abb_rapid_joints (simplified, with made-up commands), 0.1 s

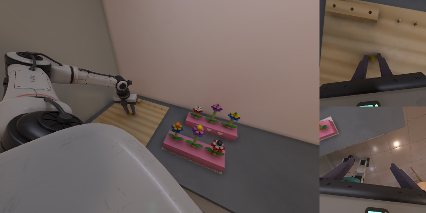R joints -29 130 54 112 128 -92 51, 366 -246 339, 0 0 -100, 0 -100 0, 128. L joints 46 100 -75 94 85 -52 45, 327 635 26, 15 15 -98, 71 -70 0, 33. Torso joints 392. Base. Head 51 40. Camera 124 66 551, 48 60 -64, 78 -63 0
T_ROB_R: MoveAbsJ [-29.0,130.1,54.4,112.0,128.3,-91.7,50.7], v10, fine, tool0;
T_ROB_R: g_MoveTo 128.0;
T_ROB_L: MoveAbsJ [45.7,99.7,-75.0,94.5,85.2,-51.9,45.1], v10, fine, tool0;
T_ROB_L: g_MoveTo 33.4;
Set_torso [392.2];
Set_base [0.0,0.0,0.0];
Set_head [51.1,39.7];

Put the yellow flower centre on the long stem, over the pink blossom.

T_ROB_L: g_MoveTo 0.4;
